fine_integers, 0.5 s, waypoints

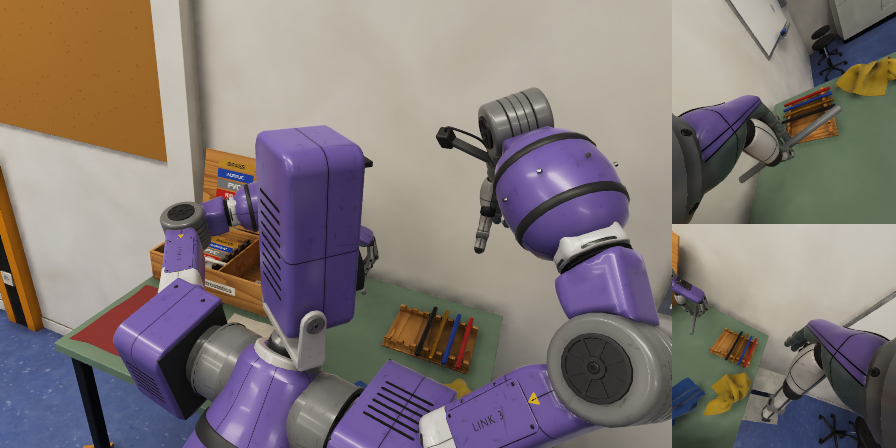R 375 -189 458, 0 0 -100, 100 0 0, 96, tips 15 -12 123, 21 106 124, 4 106 125, -13 107 122. L 569 132 163, 7 -12 -99, -50 86 -14, 7, tips 16 -36 124, 21 -58 125, 4 -57 125, -12 -56 122. Base. Camera -312 -315 787, 76 46 -46, 54 -84 6
37534,-18891,45824,-22184,-22204,18,9600,1493,-1202,12307,2112,10563,12425,394,10632,12533,-1255,10667,12163,56857,13236,16282,-8042,29963,-2055,659,1602,-3599,12428,2122,-5786,12535,403,-5731,12489,-1226,-5592,12188,0,0,0

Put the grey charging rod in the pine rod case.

37507,-18888,45837,-22191,-22203,25,9600,1492,-1200,12307,2112,10562,12425,393,10631,12533,-1256,10666,12164,54357,24804,16565,-12941,28228,-1537,0,1502,-5300,11828,2046,-4696,12138,403,-5331,12389,-1240,-5371,12106,-2,10,-1
